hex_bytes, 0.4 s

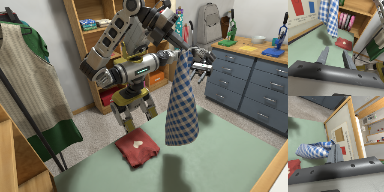R 122 180 525, 75 61 -26, 41 -74 -54, 2. L 257 468 798, -59 33 -74, -78 3 63, 44. Base. Camera 1523, -4 57 82, 100 7 0

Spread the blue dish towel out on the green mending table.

90775A73D9127F9882FFF8278387E87EB8877F0999800800800
